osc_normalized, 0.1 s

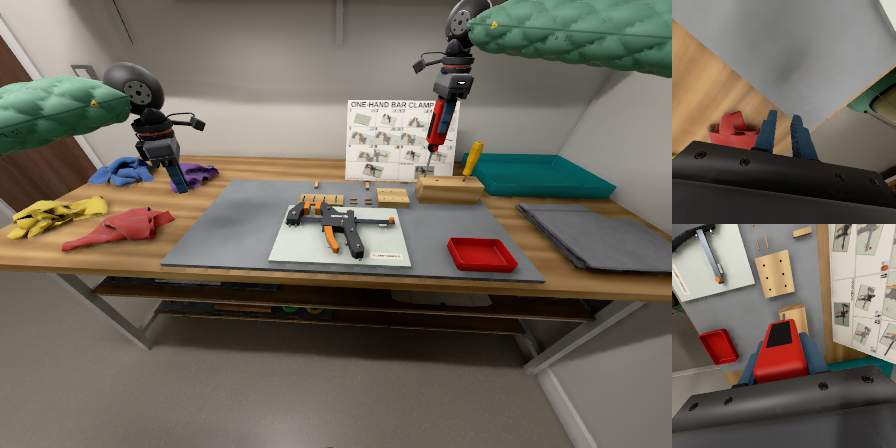R 808 -242 259, 0 0 -100, 100 1 0, 42. L 624 420 156, 0 0 -100, -87 -50 0, 21. Base. Head 3 38. Camera 147 6 435, 78 4 -63, 5 -100 0

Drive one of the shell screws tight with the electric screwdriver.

[-0.061, 0.151, -0.012, 0.000, 0.000, 0.000, 0.42, 0.000, 0.000, 0.000, 0.000, 0.000, 0.000, 0.62, 0.000, 0.000, 0.000, 0.000, 0.000]
